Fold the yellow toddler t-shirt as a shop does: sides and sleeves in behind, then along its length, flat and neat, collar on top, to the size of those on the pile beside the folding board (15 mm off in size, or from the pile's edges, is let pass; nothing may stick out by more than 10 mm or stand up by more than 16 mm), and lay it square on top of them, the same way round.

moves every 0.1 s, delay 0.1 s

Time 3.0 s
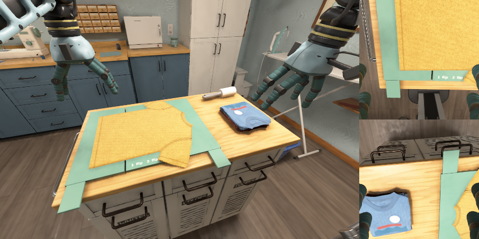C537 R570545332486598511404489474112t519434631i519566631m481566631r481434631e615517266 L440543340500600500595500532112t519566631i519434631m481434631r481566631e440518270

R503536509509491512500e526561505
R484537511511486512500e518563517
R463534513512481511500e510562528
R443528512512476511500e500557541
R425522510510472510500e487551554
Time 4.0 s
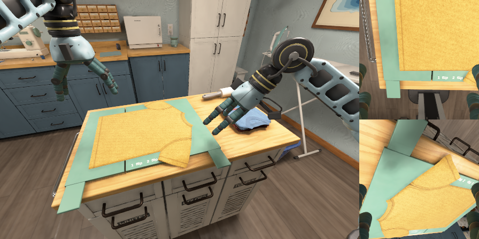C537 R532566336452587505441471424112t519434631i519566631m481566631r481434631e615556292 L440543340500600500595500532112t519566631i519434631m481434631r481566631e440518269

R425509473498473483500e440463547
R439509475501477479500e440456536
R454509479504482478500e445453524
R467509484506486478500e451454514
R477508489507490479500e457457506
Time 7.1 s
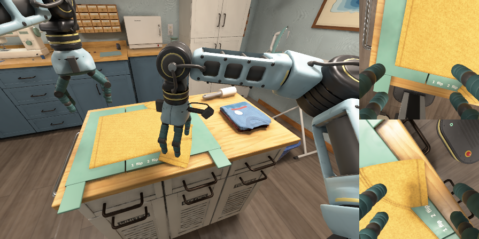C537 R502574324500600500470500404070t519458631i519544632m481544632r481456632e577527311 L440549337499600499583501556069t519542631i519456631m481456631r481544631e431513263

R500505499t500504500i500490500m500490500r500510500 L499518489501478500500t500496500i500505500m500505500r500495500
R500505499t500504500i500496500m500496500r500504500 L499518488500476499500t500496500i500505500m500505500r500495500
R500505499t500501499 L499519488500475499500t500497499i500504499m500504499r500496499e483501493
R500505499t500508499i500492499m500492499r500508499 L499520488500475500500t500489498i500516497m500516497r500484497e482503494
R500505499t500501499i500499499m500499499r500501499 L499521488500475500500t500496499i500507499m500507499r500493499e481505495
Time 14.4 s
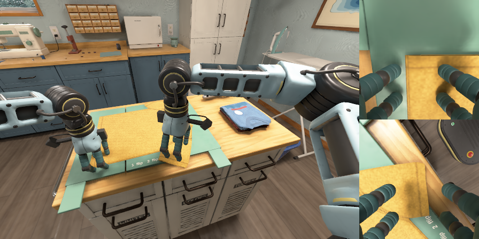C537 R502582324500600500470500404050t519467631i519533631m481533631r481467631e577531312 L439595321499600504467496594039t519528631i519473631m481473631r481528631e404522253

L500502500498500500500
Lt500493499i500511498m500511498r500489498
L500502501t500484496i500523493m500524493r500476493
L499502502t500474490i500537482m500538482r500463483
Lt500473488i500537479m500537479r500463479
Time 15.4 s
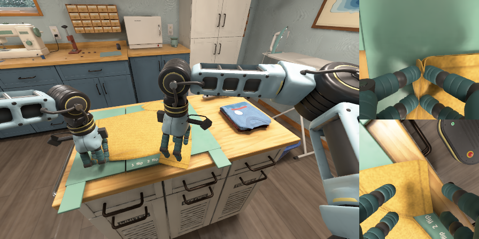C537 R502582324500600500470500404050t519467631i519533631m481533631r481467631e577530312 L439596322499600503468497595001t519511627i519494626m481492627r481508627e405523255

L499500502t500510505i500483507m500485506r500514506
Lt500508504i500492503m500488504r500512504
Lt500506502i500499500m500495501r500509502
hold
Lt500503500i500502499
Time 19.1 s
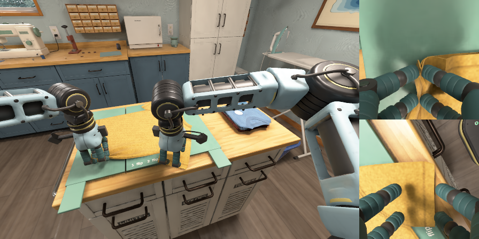C537 R500590323504598518477519404036t519473631i519526631m481526631r481474631e574530313 L439595323500600501468499595000t519509629i519493628m481492629r481508628e406523256

R497513497508497498500
R498511497507498498500
R498509498506498499500
R499506498
R500503499503499500500
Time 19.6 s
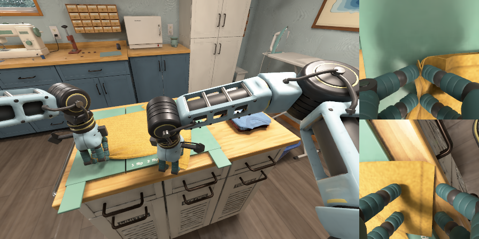C537 R499595323506596528481529406037t519473631i519526631m481526631r481474631e571530313 L439595323500600501468499595000t519509629i519493628m481492629r481508628e406523256

R500501499
hold
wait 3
R501501499499500500500
R501502499
hold
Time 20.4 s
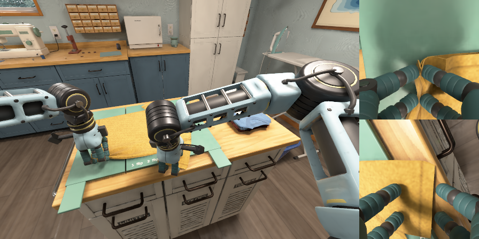C537 R499596323506595530482530406037t519473631i519526631m481526631r481474631e571530313 L439595323500600501468499595000t519509629i519493628m481492629r481508628e406523256

hold
hold
R500500499
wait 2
R500501499
R500501500501500500500t500501500i500499500m500499500r500501500
R500501500502500499500t500505499i500493499m500493499r500507499
R501501501503500499500t500508498i500488497m500488497r500512497 L500500500
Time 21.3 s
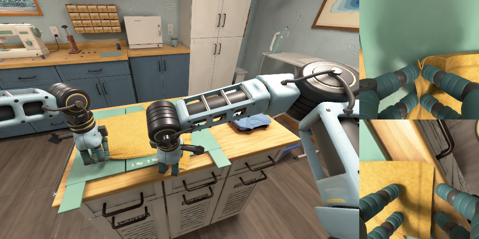C537 R499597323506595529482530406036t519474631i519526631m481526631r481474631e571530314 L439595324500600501468499595000t519509629i519493628m481492629r481508628e406523256

R501501501505500499500t500513496i500480494m500480494r500520494
R501500501506500499500t500516495i500476491m500477491r500524491
R501500500507500499500t500514495m500481492
R500500500507500499500t500509498i500489496m500489496r500512496
R500500500507500498500t500504500i500496499m500493498r500507498
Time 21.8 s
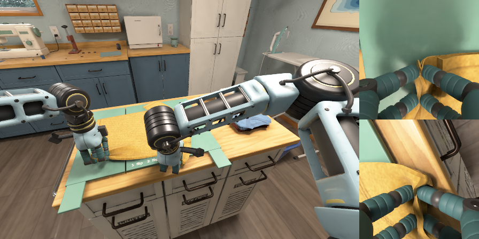C537 R499597324507593536482537409000t519489627i519505625m481508626r481492627e570530313 L439595324500600501468499595000t519509629i519493628m481492629r481508628e406524256

R500500500507500498500t500501501i500500501m500497500r500503500
Rt500500501i500502502m500499501r500501501
Rt500499501i500503502m500500501r500499501
R501501501502500500500t500498501i500503502m500501502r500498501
Rt500498501i500503502m500502502r500498501
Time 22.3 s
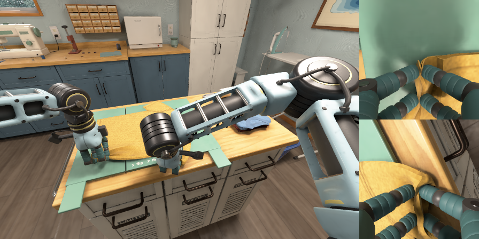C537 R499597324508590542483543411003t519489629i519508628m481509628r481491629e567528313 L439595324500600501468499595000t519509629i519493628m481492629r481508628e406524256

Rt500498501i500503502m500503502r500497501
Ri500503501r500497501
R500501501t500499501i500503501m500503502
Rt500499501r500498501
Rm500502501
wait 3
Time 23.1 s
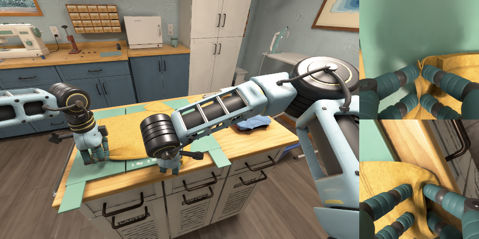C537 R499597324508590543483544412011t519486631i519513630m481514630r481487630e567528313 L439595324500600501468499595000t519509629i519493628m481492629r481508628e406524256

hold
Rt500502499i500497499m500496499r500503499
Rt500505498i500493497m500491497r500508497
Rt500507497i500490496m500488496r500511496
Rm500489496
R501499500t500507498i500490496m500486494r500511496
Rt500511495i500484492m500480490r500516492
Ri500483492r500517492
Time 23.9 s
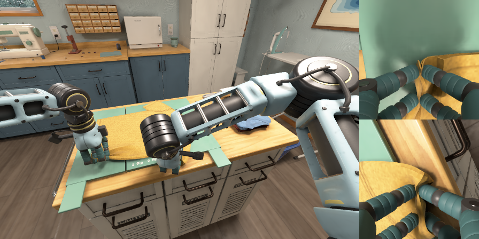C537 R499597324508590543483544412001t519490629i519507628m481510630r481493628e567528313 L439595324500600501467499595000t519509629i519493628m481492629r481508628e406524256

Rt500512495i500483491m500480490r500517491
R500499499
Ri500483491m500479489
hold
Ri500482491
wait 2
R500498499498500500500 L500499498
R500496499495500501500 L500497498
R501494499493501502500 L501496497499500500500
R501493499491501502500 L501495497
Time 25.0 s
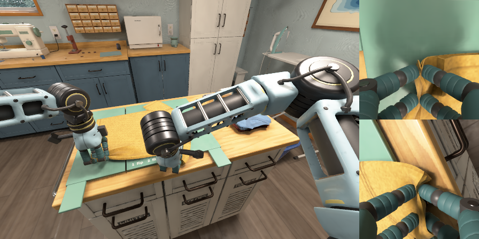C537 R499596324508591541483541411000t518490630i519507629m481510630r481493628e568528313 L439595323500600501467499595000t519509629i519493628m481492629r481508628e406523255

R501492499491500502500i500482490 L501495497
R501493498492500502500 L501496497499500500500
R501495496494500501500 L502497496
R502497494496500501500e503497498 L502498494
R503498492497500501500e503498498 L503499492
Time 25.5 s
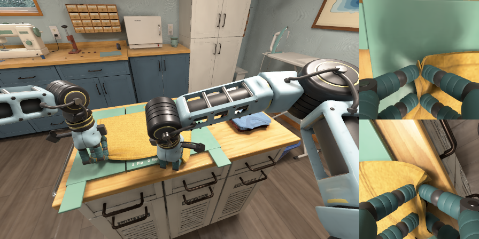C537 R499594323506595531482531407000t518491629i519507629m481510630r481493628e571529313 L439593322500600500468500595000t519509629i519493628m481492629r481508628e406523255

R504499490496500501500 L503499490
R504499489496500501500 L504499489
R504499488496500501500 L504499488
R504499487495500501500 L504499487
R505499486495500501500 L504499486
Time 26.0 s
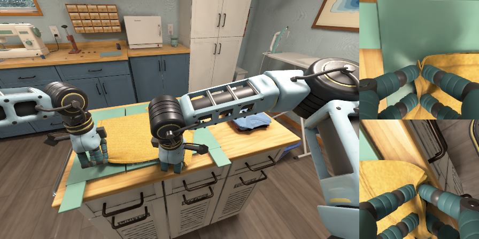C537 R501593319505597526481526405000t518491629i519507629m481510630r481494628e573529312 L440593319500600500468500595000t519509629i519493628m481492629r481508628e405522253

R505499485495500501500 L505499485
R505499485495500501500 L505499485
R505499484494500501500 L505499485
R505499484494500501500 L505499484
R505499485494500501500 L505499484
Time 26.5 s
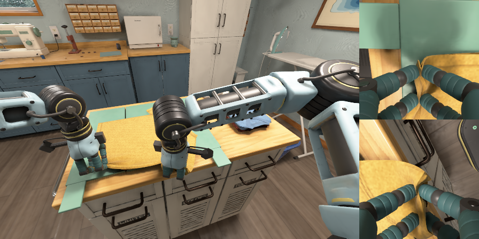C537 R503593313504598519481519404000t518491629i519507629m481510630r481494628e576529312 L442593313500600500467500595000t519509629i519493628m481492629r481508628e403521250

R505499485494500501500 L505499485
R505499485495500501500 L504499486
R505499486495500501500 L504499487
R504499487496500501500 L504499487
R504499488496500501500 L504499488
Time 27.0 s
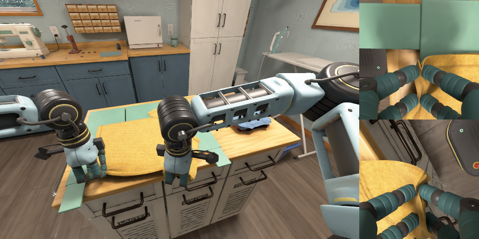C537 R505593308502599512481512403000t518491629i519507629m481510630r481494628e578530312 L444593308500600500468500595000t519509629i519493628m481492629r481508628e401520247

R504499490496500501500 L504499490
R503499492 L503499491
R502499494498500500500
L501500496
Rr500517491
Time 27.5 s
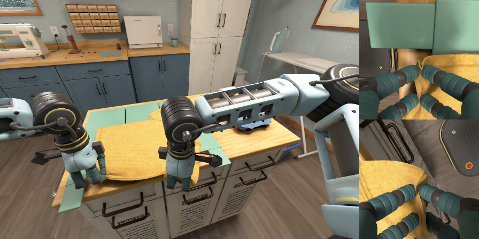C537 R506593305501600508481508402000t518491629i519507629m481510630r481494628e580531312 L445593305500600500468500595000t519509629i519493628m481492629r481508628e400519245

hold
hold
R500494500499500498500 L500499499e502497500
R500488501499499496500 L500498500
R499483502499498494500 L500496500
R499482503499498494500 L500496501
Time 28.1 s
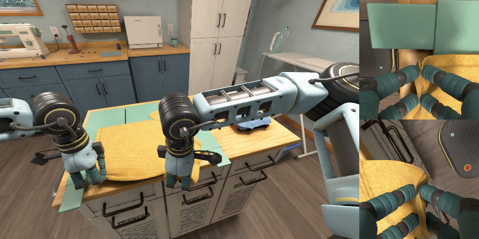C537 R506591305504600506482507402000t518491629i519507629m481510630r481494628e579530312 L445593305500600500468500595000t519509629i519493628m481492629r481508628e401519245

R498482505499497494500 L500496501
R497482507498496494500 L500496501
R497482509498494494500 L500496502
R496483510499493494500 L500497502
R496484512499493494500 L499497502500501500500
